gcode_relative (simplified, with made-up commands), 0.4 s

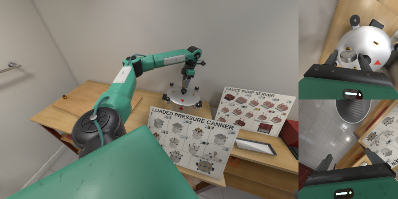R 397 -148 1146, 0 0 -100, 0 100 0, 110. L 666 462 1051, 0 1 -100, -55 -83 -1, 66. Base. Head 57 41. Camera 101 72 1449, 40 63 -66, 84 -54 0

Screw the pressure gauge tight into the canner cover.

T2 G91 G1 X0.6 Y-0.4 Z-0.6 A-0.3 B0.0 C13.8 S45.9
